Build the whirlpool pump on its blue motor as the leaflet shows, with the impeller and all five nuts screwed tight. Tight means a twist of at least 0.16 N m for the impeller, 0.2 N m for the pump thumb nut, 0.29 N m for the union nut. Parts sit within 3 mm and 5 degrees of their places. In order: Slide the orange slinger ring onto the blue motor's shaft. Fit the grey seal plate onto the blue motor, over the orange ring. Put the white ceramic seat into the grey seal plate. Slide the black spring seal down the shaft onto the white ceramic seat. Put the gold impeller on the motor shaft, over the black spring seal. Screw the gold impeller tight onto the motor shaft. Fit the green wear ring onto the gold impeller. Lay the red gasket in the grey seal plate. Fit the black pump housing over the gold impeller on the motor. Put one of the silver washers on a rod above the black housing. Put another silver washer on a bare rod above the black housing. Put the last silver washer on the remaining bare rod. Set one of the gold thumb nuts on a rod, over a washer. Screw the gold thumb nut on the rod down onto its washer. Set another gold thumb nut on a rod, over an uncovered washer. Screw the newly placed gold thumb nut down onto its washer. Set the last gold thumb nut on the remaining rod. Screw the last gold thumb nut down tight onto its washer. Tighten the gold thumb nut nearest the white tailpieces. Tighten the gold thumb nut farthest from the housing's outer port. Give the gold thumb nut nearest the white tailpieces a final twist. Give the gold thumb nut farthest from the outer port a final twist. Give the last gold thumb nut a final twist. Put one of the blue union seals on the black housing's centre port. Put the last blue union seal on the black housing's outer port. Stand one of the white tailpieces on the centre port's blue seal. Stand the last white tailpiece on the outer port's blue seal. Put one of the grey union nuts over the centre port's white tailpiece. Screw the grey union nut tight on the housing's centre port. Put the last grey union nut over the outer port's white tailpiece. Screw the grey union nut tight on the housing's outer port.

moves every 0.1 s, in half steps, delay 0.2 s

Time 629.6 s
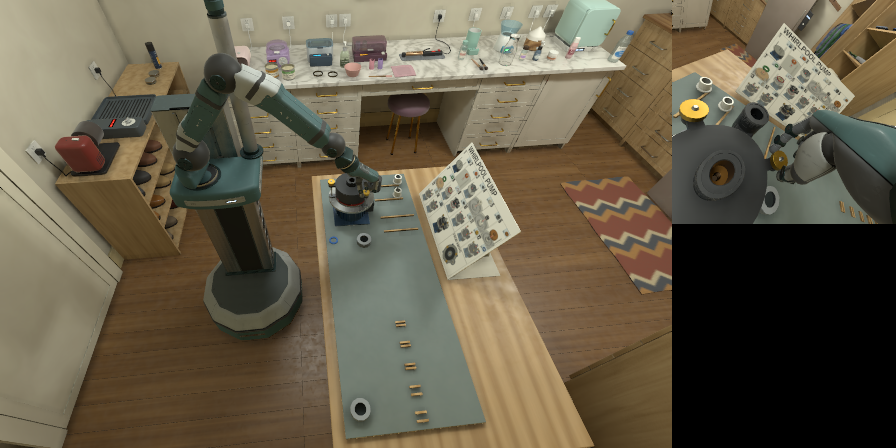C552 R528712459500600500599500488001t502535624i529559626m507545570e427608467

Ri495489496
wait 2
Ri496489496
Rt510510498i496489496
hold
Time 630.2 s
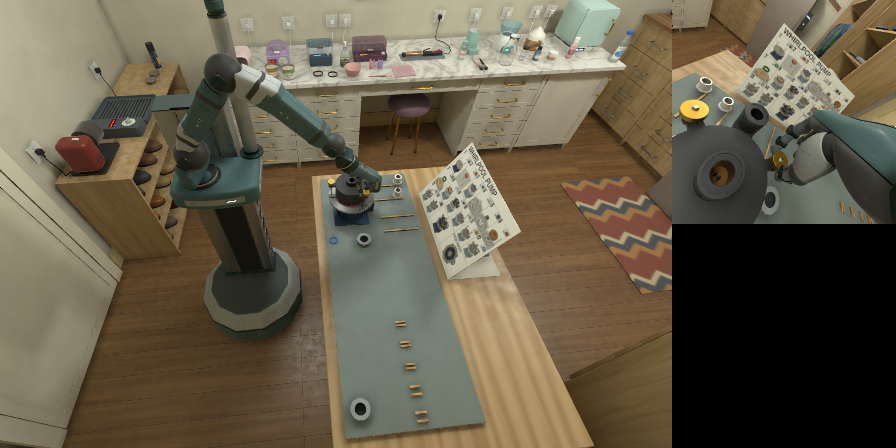C552 R528712459500600500599500489004t504534624i527560626m507545570e427608467

hold
Rt506511498
Rt502504499i499496498
Rt497498500i502502500
Rt497496500i502504500
Rt501494500i498505500
Rt508493500i493506500
Rt512494500i489505500
Rt501500500i499500500
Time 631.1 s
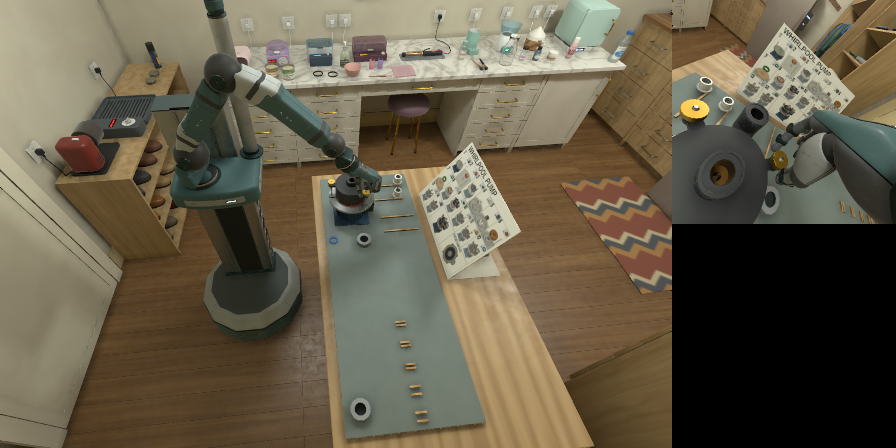C552 R528712459500600500599500488008t501531624i528563626m507545570e427608467

Rt500501500i499500500m500500501
Rt505499500i496501499m499499504
hold
Rt506506500i495497499
